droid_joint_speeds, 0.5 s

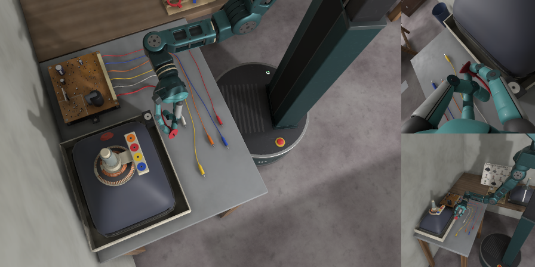R joints -14 19 71 80 -96 62, 440 304 108, 4 71 -70, 58 -59 -56, 20, tips 0 30 106, 11 6 156, -11 6 156. Torso joints 696. Base. Camera 434 658 1066, -8 -32 -94, -99 9 5

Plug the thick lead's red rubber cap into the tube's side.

[0.15, 0.02, 0.36, -0.20, -0.18, -0.36, 0.96, 0.000, 0.000, 0.000, 0.000, 0.000, 0.000, 0.000, 0.000, 0.000, 0.000, 0.000, 0.000, 0.000]
